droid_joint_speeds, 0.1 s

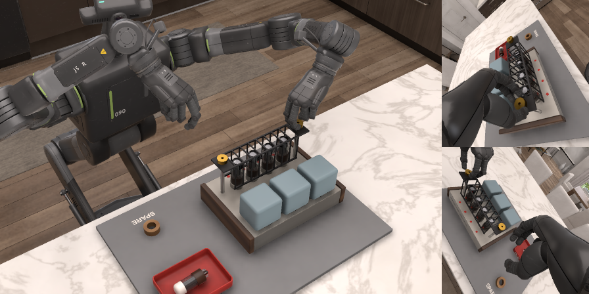R joints 140 33 -83 96 103 -87 45, 448 -70 282, 0 0 -100, 91 41 0, 35, tips 14 22 124, 24 72 125, 6 72 126, -10 40 66, -21 39 60. L joints 119 40 -82 61 127 -94 -51, 553 217 193, 0 -1 -100, -10 99 -1, 21, tips 22 -28 124, 25 -66 126, 4 -63 125, -10 -40 57, -22 -41 52. Torso joints 198. Base. Camera 1252 -612 1076, -57 47 -67, 64 77 -1

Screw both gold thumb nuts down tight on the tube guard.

[0.00, -0.01, 0.00, -0.01, 0.00, 0.00, 0.00, 0.63, 0.000, 0.000, 0.000, 0.000, 0.000, 0.000, 0.000, 0.000, 0.000, 0.000, 0.000, 0.000, 0.000, 0.000, 0.000, 0.18, -0.05, 0.09, -0.19, -0.01, -0.21, 0.15, 0.62, -0.019, 0.014, 0.000, -0.005, -0.012, 0.000, 0.010, -0.027, 0.000, 0.000, -0.005, 0.021, 0.005, 0.006, 0.021, 0.000, 0.000, 0.000, 0.00]
